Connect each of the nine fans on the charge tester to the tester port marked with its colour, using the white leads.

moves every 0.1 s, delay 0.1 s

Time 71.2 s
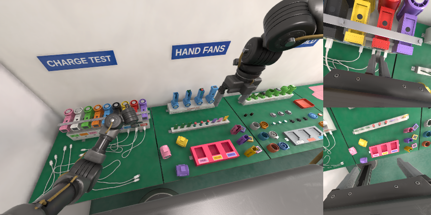C549 R572592336500600500598500519110e619498304 L454669361491590542598500520010e425630274

L499500505
L499500506
L499500506
L499501506
L498500510
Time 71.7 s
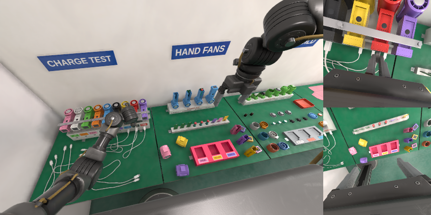C549 R572592336500600500598500519110e619498304 L454669363492591541598500520010e425629276

L497500513
L496501516
L496501517502499500500
L496501518
L497501519
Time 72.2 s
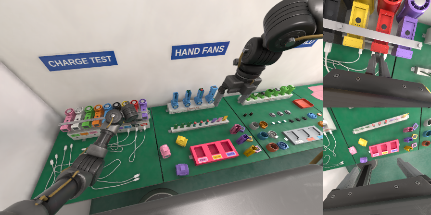C549 R572591337500600501598500519110e619498306 L453669366492592538598500520010e426627280

L497501517
hold
hold
hold
hold
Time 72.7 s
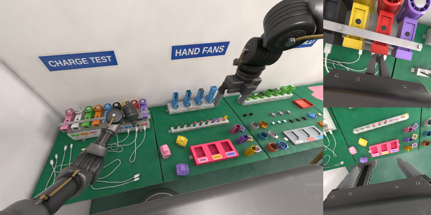C549 R572591337500600501598500519110e619498306 L453669367492592538598501520010e427627281

hold
hold
L496501517
hold
L497501516
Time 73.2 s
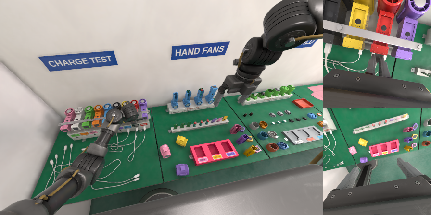C549 R572591337500600501598500519110e619498306 L453669367492592538598501520010e427627281

L498501511
L499501505
L500501501
L500501499
L500501498
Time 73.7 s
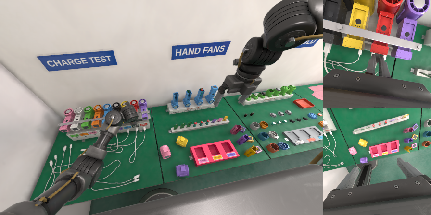C549 R572592336500600500598500519110e619498303 L454669364492591540598500520010e426628276

hold
hold
hold
L500500500500500500500
hold
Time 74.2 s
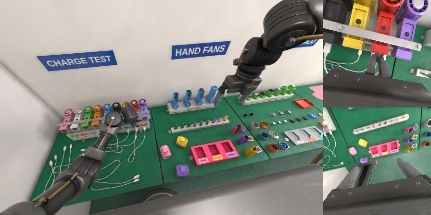C550 R572592336500600500598500519110e619498303 L454669364492591541598500520010e425628276

hold
hold
L500500499500500500523
hold
hold
hold
